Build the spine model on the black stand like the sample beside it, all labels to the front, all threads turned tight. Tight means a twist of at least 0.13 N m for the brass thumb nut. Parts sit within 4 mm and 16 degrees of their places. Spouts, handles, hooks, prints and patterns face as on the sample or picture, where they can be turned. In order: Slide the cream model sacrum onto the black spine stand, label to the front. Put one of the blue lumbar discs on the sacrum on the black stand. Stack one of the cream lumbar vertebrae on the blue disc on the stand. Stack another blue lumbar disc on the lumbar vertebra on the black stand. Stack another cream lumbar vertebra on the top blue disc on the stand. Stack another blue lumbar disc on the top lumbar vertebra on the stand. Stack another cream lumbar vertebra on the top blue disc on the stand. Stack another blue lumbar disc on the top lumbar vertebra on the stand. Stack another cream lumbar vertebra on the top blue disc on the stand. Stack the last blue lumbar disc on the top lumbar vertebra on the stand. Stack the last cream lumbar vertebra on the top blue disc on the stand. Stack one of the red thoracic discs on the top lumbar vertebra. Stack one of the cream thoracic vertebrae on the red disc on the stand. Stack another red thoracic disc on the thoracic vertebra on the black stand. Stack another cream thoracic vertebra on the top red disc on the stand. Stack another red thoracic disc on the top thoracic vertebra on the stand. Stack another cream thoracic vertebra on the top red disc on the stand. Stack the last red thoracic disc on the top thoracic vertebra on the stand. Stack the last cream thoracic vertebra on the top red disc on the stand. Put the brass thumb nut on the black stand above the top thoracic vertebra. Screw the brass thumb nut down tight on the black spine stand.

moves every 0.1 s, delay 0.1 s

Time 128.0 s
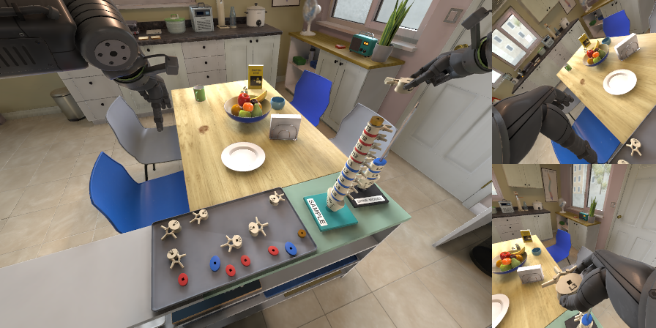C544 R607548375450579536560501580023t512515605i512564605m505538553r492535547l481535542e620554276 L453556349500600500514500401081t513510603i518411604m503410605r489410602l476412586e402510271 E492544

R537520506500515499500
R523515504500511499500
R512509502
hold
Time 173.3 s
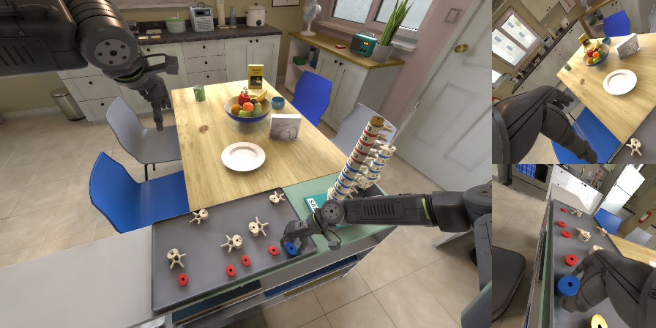C544 R538660317495598479402500522024t512514604i512564605m505537563r491534555l482533550e608569291 L453556349500600500514500401081t513510603i518411604m503410605r489410602l476412586e403510271 E492544

Rt500504500i500495500
Ri501497500
Rt501508499i501493499m500500497r500500498l500500498
Rt501509498i501492498
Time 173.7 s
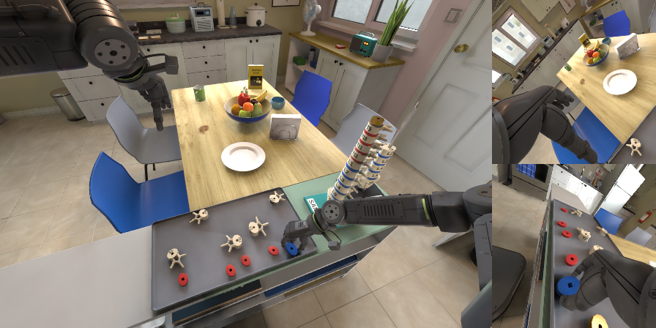C544 R538660317495598479402500522022t512515605i512561606m506537563r491534555l482533550e608569291 L453556349500600500514500401081t513510603i518411604m503410605r489410602l476412586e403510271 E492544

Rt501511498i501490498r500500497
R499498499m500500497l501500498
R495490500500501500500r500500498
R489480502500502500500m500500497r500500498l501500498
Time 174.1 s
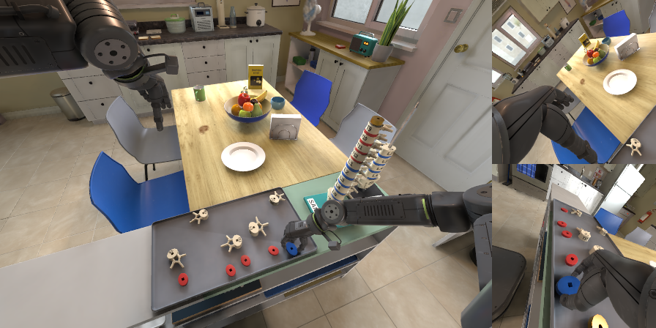C544 R538660317495598479402500522020t513516604i513561605m506537559r491534553l482533548e608569291 L453556349500600500514500401081t513510603i518411604m503410605r489410602l476412586e403510271 E492544

R475471506m500500497r500500498l500500498
R460465511500502500500
R443467518m500500498r500500498l500500498
R430472523m500500498r500501498
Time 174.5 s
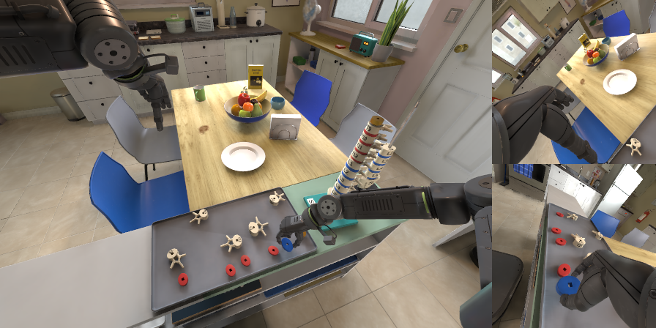C544 R532653319495598479403500524020t513516604i513561605m506537555r492534550l482533545e606564294 L453556349500600500514500401081t513510603i518411604m503410605r489410602l476412586e403510272 E492544

R422483528
R419493530
R423505530501499500500
R430514527m500501499r500501499l500501499
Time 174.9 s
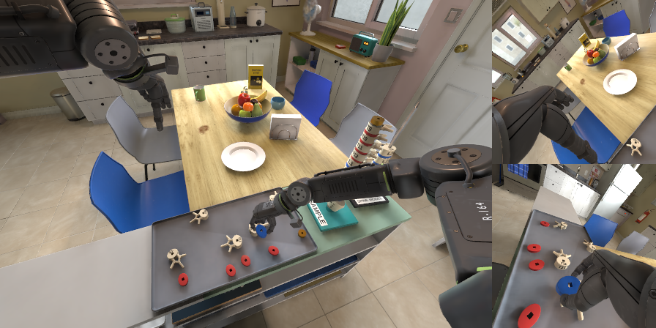C544 R510647327495598479403500524020t513516604i513561605m506537554r492534549l482533544e590562307 L453556349500600500514500401081t513510603i518411604m503410605r489410602l476412586e403510271 E492544

R443519523
R456522518501499501500
R470523513e463526503
R480523508r500501499l500501499e472523500
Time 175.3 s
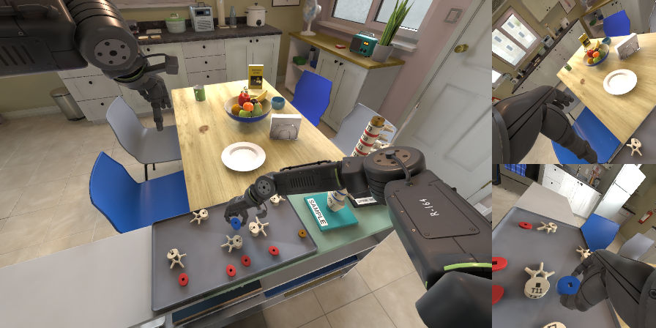C544 R490652335496598479403501523020t513516604i513561605m506538553r492535548l482534543e572570313 L454556349500600500514500401081t513510603i518411604m503410605r489410602l476412586e403510271 E492544

R489520504e482519498
R495516501t500507499i501493499
R499510500t500502500i500498500l500500501
R501507500500500500500t500499500i500501500r500499501l500499501
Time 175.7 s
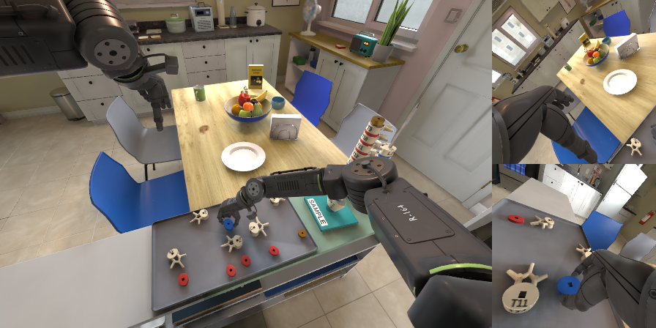C544 R485658338495598479403500522021t513516604i513561605m506538553r492536547l482535542e565576313 L454556349500600500514500401081t513510603i518411604m503410605r489410602l476412586e403510271 E492544

Rt500499500i500501500
R500501499t500498500i500502500
Rt500498500i500502500
Rt500496500i500503500
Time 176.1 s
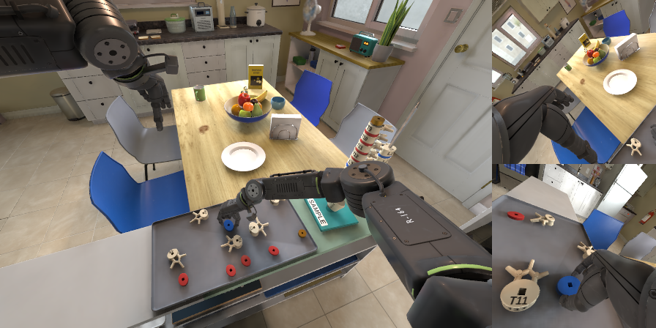C544 R485660338495598479403500522023t513514604i512563605m506538553r492535548l481534543e564578312 L453556349500600500514500401081t513510603i518411604m503410605r489410602l476412586e403510271 E492544

Rt500497500i500504500m500499503r500500502l500500501
Rm500500505r500500503
R501498499m500500505r500499503l501499504
R501491499498500500500m500500505r500498503l501500503
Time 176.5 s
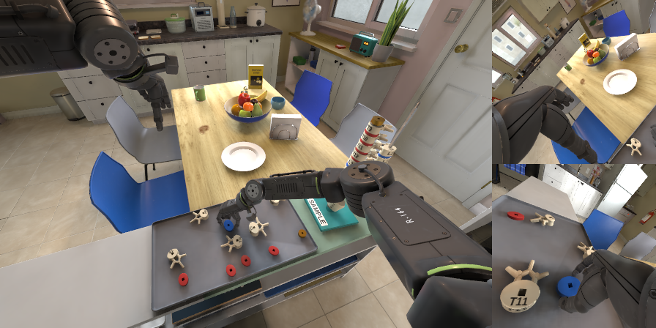C544 R485660338495598479403500522028t513511605i512567605m506537555r492535549l481534544e564578312 L454556349500600500514500401081t513510603i518411604m503410605r489410602l476412586e403510271 E492544

R501484500496499501500m500499504r500498503l501500502
R501484501491498502500m500499504l500500501
R501490501486497503500r500500502l500500501
R501496502483496503500
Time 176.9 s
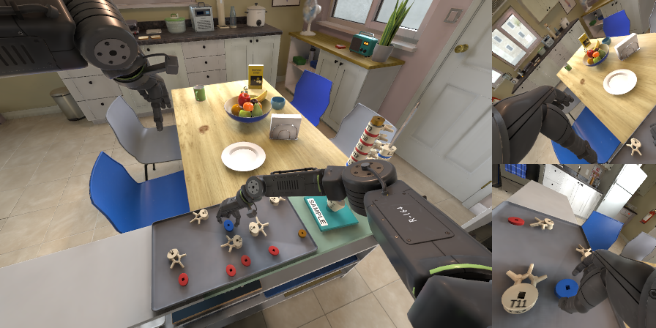C544 R485657338495597476402500522028t513511605i512567605m506537561r492533553l482534547e565577313 L454556349500600500514500401081t513510603i518411604m503410605r489410602l476412586e403510271 E492544

R501500501481496504500t500499500i500501500l500500501
R500504501482496504500r500501501l500500501
R501508500483496504500i500501500l500500501
R500511500488497503500l501499502
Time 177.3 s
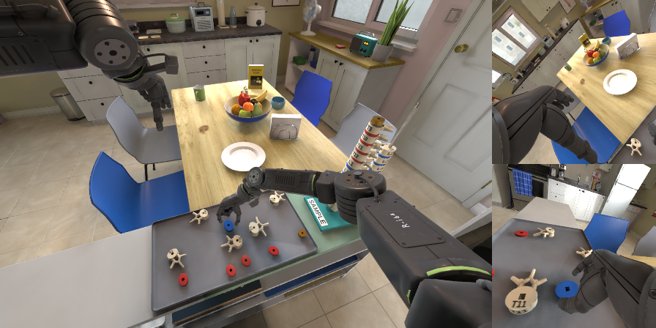C544 R485656338493590457402501517029t513510605i512568605m506537562r492533554l482534548e560583311 L453556349500600500514500401081t513510603i518411604m503410605r489410602l476412586e403510271 E492544

R501512499t500503500i500497500r500500501
R500509499t500505500i500495500
R501506498t500505500i500495500
Rt500505500i500495500
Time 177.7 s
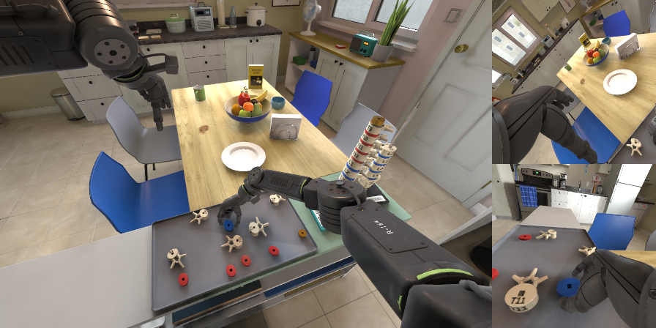C544 R485660338492585448401500515026t513512605i512566605m506537562r492534556l483533550e552588309 L454556349500600500514500401081t513510603i518411604m503410605r489410602l476412586e403510271 E492544

R501501499t500504500i500494500
Rt500504500i500494500
Rt500501500i501498500
Rt500506499i501494499m500500499r500500499l500500499
